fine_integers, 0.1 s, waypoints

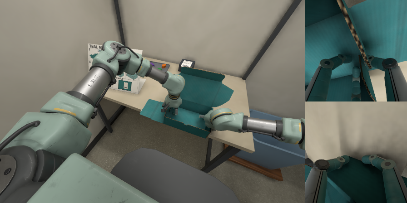R 586 -100 24, 59 2 -80, -71 47 -52, 35, tips 0 -26 147, 21 11 146, -22 13 146. L 566 118 22, 16 0 -99, -24 97 -4, 25, tips 0 23 146, 17 -9 146, -16 -9 145. Base. Camera 99 34 591, 62 29 -73, 42 -91 0
58646,-9986,2440,-13170,21915,-4131,3474,0,-2630,14681,2109,1122,14577,-2242,1302,14644,56567,11815,2204,-3587,29638,-270,2459,0,2332,14579,1682,-917,14581,-1598,-914,14537,0,0,0

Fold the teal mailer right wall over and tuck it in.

58337,-10023,3386,-13173,21917,-4114,4550,0,-3113,14675,2851,1720,14675,-2720,1529,14638,56521,11840,3456,-3616,29655,-335,4344,0,3452,14704,2731,-1565,14704,-2710,-1558,14673,-12,13,-2
